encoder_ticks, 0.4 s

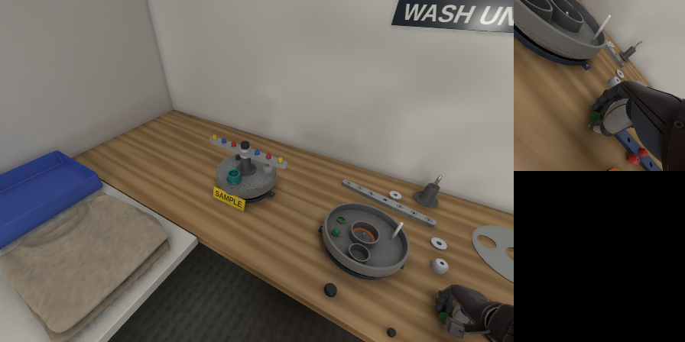R joints 82 61 -108 118 -143 50 -111, 479 -194 15, 0 0 -100, 99 17 0, 18, tips 12 25 105, 20 55 105, 5 56 105, -8 34 55, -18 33 50. Torso joints 613. Base. Camera 124 42 545, 66 41 -63, 52 -85 0
2979,2742,820,3386,426,2623,787,18,12,25,105,20,55,105,5,56,105,-8,34,55,-18,33,50,613,0,0,2048

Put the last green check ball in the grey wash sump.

2979,2742,820,3387,426,2623,787,0,12,27,104,20,51,105,5,49,105,-8,34,55,-18,33,50,613,0,0,2048
